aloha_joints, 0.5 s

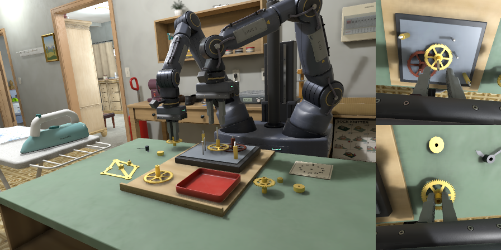R joints 1 15 -6 117 -25 48 10, 377 -278 47, 0 0 -100, -1 -100 0, 11. L joints -41 41 -2 82 -15 70 46, 433 -63 134, 0 0 -100, 0 -100 0, 26. Torso joints 484. Base. Camera 1162 298 311, -82 -53 -22, -53 85 -8
[-0.714, 0.721, -0.027, 1.432, -0.264, 1.226, 0.807, 0.24, 0.025, 0.261, -0.110, 2.049, -0.435, 0.836, 0.175, 0.10, 0.484, 0.000, 0.000, 0.000]

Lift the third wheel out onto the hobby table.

[-0.703, 0.751, -0.032, 1.472, -0.271, 1.156, 0.811, 0.24, 0.027, 0.271, -0.112, 2.053, -0.439, 0.822, 0.178, 0.00, 0.484, 0.000, 0.000, 0.000]
